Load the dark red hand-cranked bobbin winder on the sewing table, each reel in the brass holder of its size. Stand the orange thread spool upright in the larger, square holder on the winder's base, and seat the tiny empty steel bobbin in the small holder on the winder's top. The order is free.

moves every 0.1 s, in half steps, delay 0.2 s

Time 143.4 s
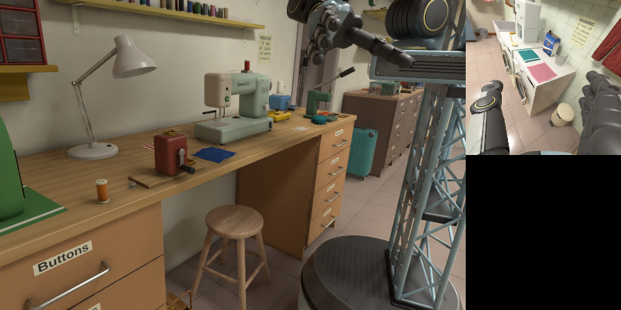C519 R559495397521538410405484471153t500408676i530590678m500590678r470590678e577361486

hold
Ri500503499r500503499
Ri500513494r500513494
Ri500520490r500520490
Ri500528483r500528483
Ri500522485r500522485
Ri500512490r500512490
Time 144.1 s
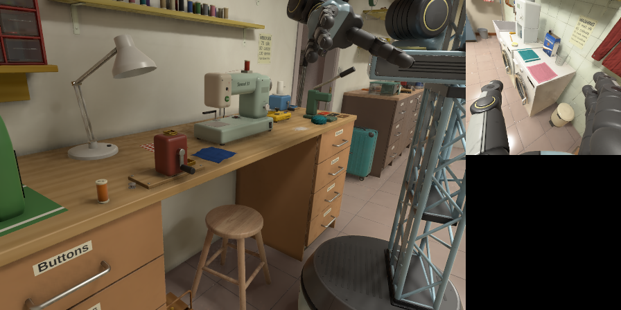C519 R559495397521538410405484471153t500408676i530610669m500590678r470610669e577361486

Ri500506494r500506494
Ri500504496r500504496
Ri500505495r500505495
R492504501500504500500t500504500m500497500
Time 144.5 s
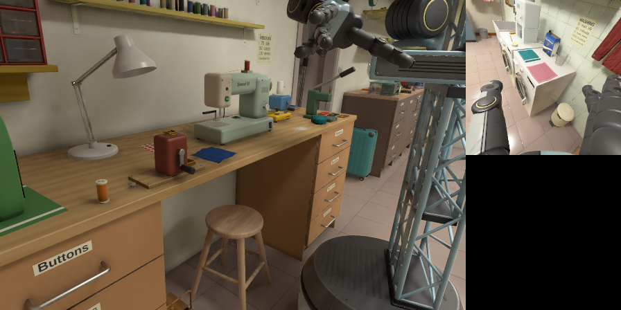C519 R559495397521538410405484471153t500407676i530620661m500590678r470620661e577361486

R479510501502508501500t500507500m500493500
R460518502503516500500t500510500m500490500
R443526501506524499500t500511500m500490500
R428534501507530501500t500510499m500490499
R415540501507534501500t500508499m500490499
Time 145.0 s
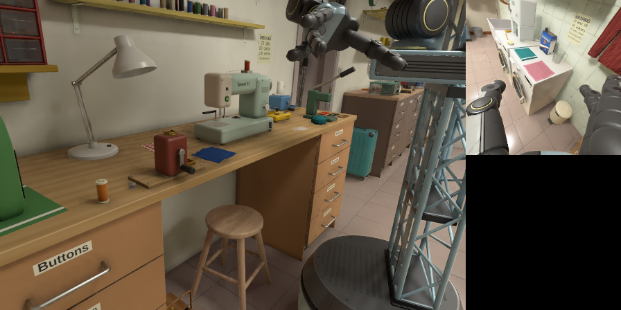C519 R553498397514539409403485479142t500416676i530619662m500581679r470619662e574363486

R408544501508538499500t500506499m500489499
R405544501508540499500t500506500m500489500
R406544502508540499500t500507500m500489500
R405544501510540497500t500508500m500489500
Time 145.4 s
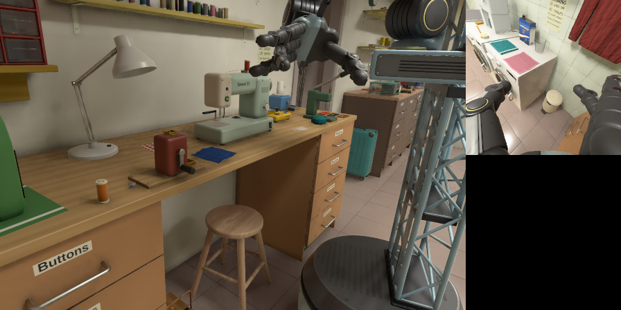C519 R534507397492544411401486502120t500425676i530619662m500568678r470619662e568368483

R405544501510540497500t500508500m500489500
R405542501510540497500t500509500m500489500
R408542501510538497500t500509500m500488500
R405544501508540496500t500509500m500488500
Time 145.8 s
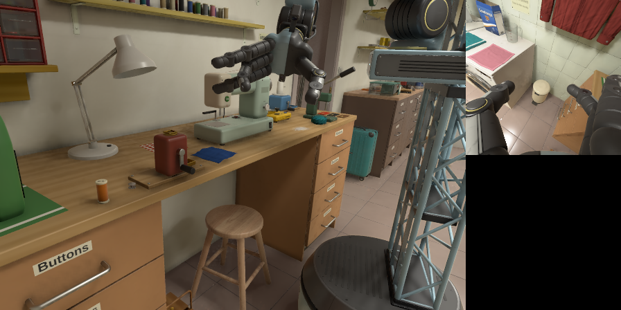C519 R514516398470550419405488528098t500433676i530619662m500555678r470619662e563373477

R405544501509540495500t500509500m500488500
R408544501509540495500t500509500m500488500
R416536503507534495500t500509500m500495500
R435530502505528497500t500509500m500495500
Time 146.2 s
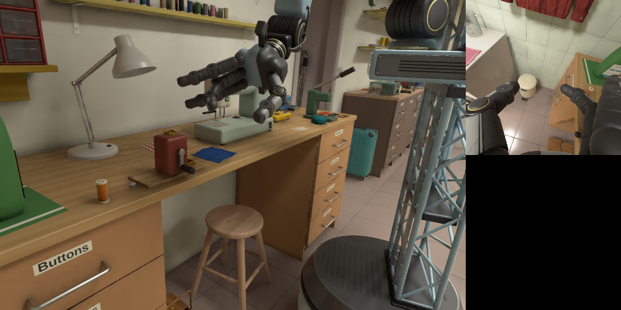C519 R494525398452556432415489551075t500443676i530619662m500541678r470619662e560380468

R445524502505524497500t500510500
R450524502505522497500t500511500e515522436
R450524502505522497500t500507500m500500501e531524412
R452522500505522497500t500505499i500504496m500491498r500504496e540530401
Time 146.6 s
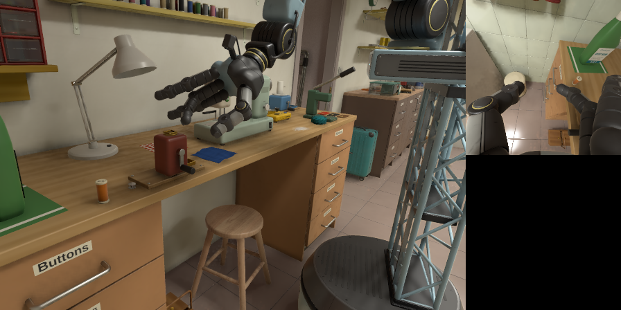C519 R480532399442560444426490566059t500453676i530619662m500535678r470619662e559385459

R452518500504520495500t500501500i500505495m500499500r500505495e540532404
R449522503504522495500t500504500m500501500e538540407
R433530503506528492500t500504500m500498500e532554405
R419538502506534489500t500510498i500502498m500487497r500502498e522568411
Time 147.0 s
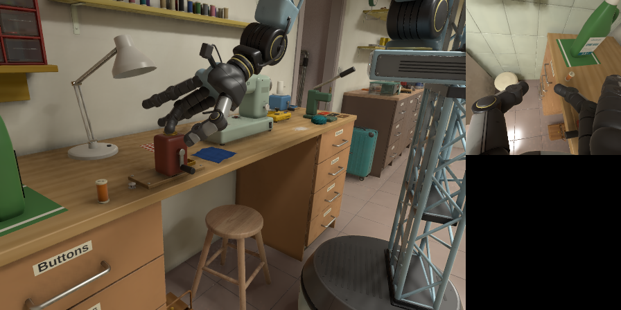C519 R470537399438564454435492576049t500459676i530619662m500531677r470619662e566392442

R411542503506536489500t500502500i500506495m500502500r500506495e505572430
R413544507506538487500i500505496m500506501r500505496e490576449
R414546509504538485500t500498501e475574467
R417546508504536485500i500504496r500504496e458570492
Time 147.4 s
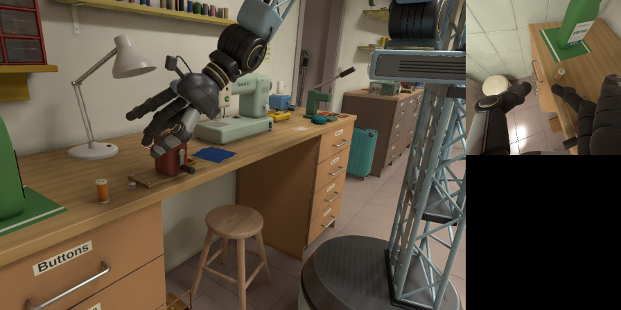C519 R451546401435571474456494590043t500464675i530621660m500531677r470621660e566406429

R423548510504530485500i500502498r500502498e444562517
R434544509502524488500i500502498r500502498e438554533
R454536507501516493500i500504497r500504497e451542530
R475526503499510494500
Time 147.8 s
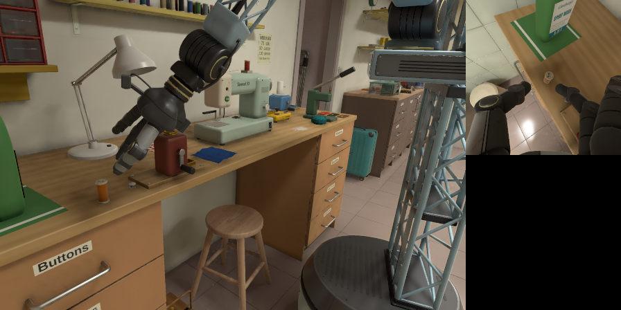C519 R435556403439579489477495597048t500463676i530622659m500534678r470622659e555419431

R490512500i500502498r500502498
R497502500500500500500
hold
hold
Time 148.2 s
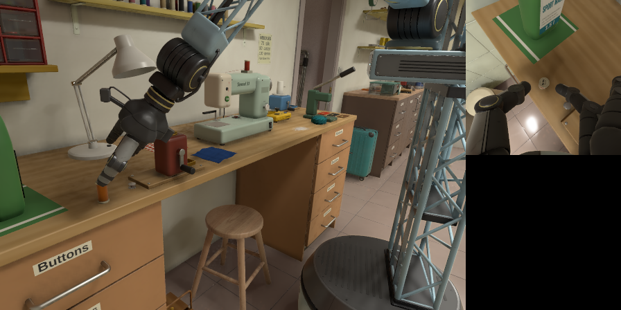C519 R432560403441580492481496598048t500463676i530625657m500534678r470625657e550423434

hold
R499502502
R494512501500502500500t500504500m500496500
R487524500t500505500m500495500
R484534500500504500500t500505500e484536500
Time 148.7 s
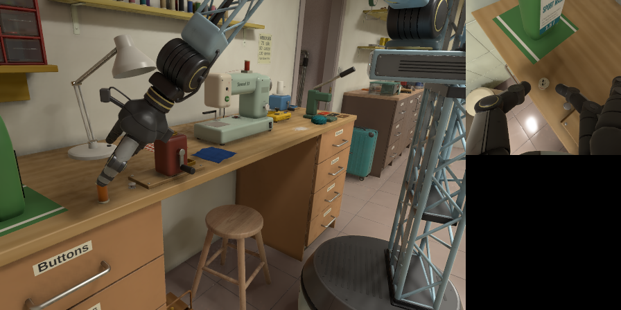C519 R432560403440580492481496598048t500463676i530625657m500534678r470625657e550423434

R484538500t500501500m500499500e484538500
R489532501499502502500t500506499i500497503m500492498r500497503e488532498
R494522501t500501500i500499500m500499500r500499500
R497510500t500503499m500496499
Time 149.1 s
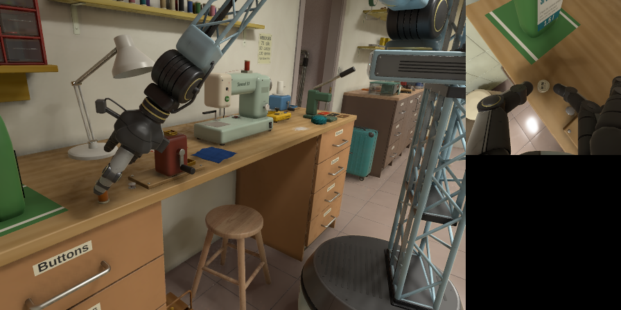C519 R429567403440580493483496598039t500468676i530625657m500530678r470625657e546431435

Rt500500501i500501499m500502501r500501499
Ri500505496r500505496
Ri500505496r500505496
Rt500502500m500499500
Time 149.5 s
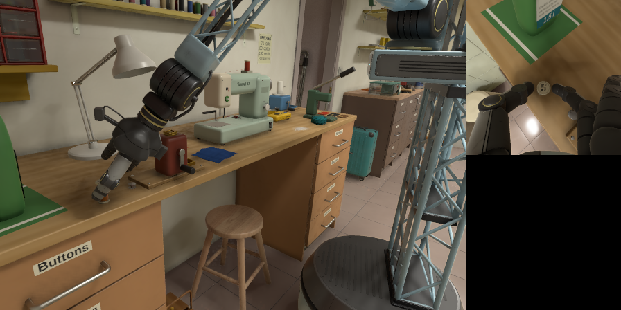C519 R428569403440580493483496598034t500470676i530621661m500527677r470621661e546432434

Rt500505499m500496500
Rt500506499
Rt500506500m500496500
Rt500505500m500496500
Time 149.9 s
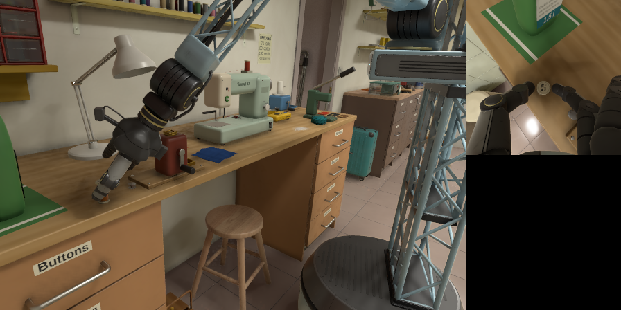C519 R428569403440580493483496598029t500473676i530623658m500525678r470623658e546432434

Rt500504500m500496500
Rt500505500m500496500
Rt500505500m500496500
Rt500501499i500501499m500497499r500501499
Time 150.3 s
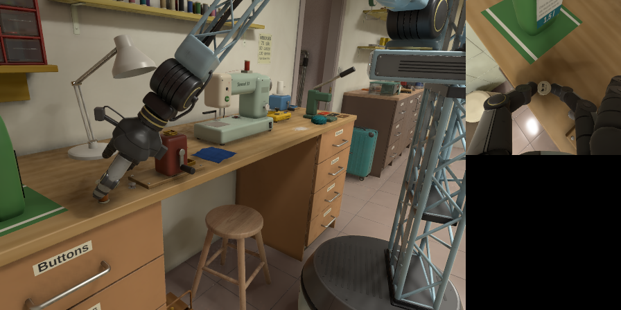C519 R428569403440580493483496598020t500478676i530623658m500521678r470623658e546432434

Rt500504498i500499501m500491497r500499501
Rt500507497i500495504m500486495r500495505
Rt500509497i500491507m500486495r500491507
R500496500t500509497i500491507m500486495r500491507
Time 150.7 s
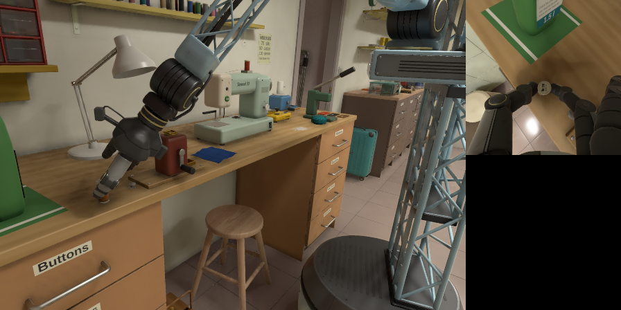C519 R428570403440580493483496598018t500479675i530621660m500520678r470621660e546432434

R502484501t500510497i500492506r500492506
R503466502i500492505r500492505
R510442510500498500500t500509497i500492505r500492505
R521422519500494500500i500492505m500486495r500492505
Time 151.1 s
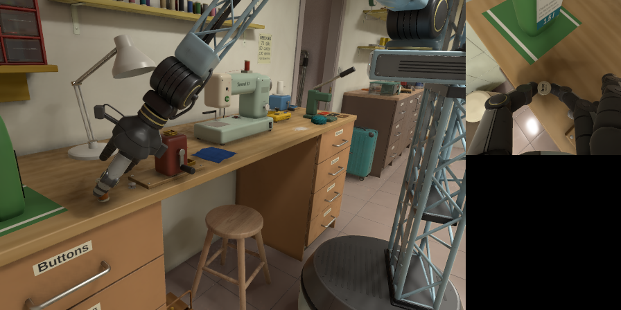C519 R428567403440580493483496598017t500479675i530611668m500520678r470611668e547429435

R535412533500492500500i500492505r500492505
R546410544500488500500
R556418555501486498500
R563428562501484498500
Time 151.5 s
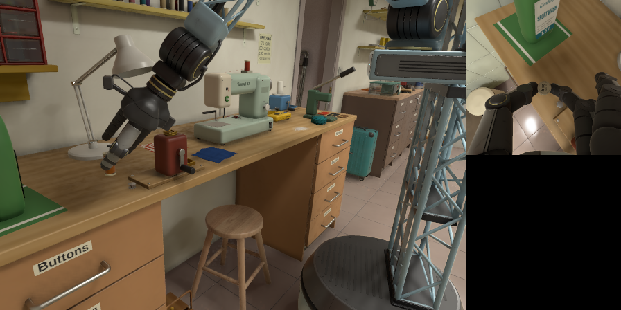C519 R435549409440579489477496597017t500479676i530601674m500520678r470601674e552411439

R568440569501480498500e538410543
R573450573500478497500
R574458581500478497500
R573468586501478498500
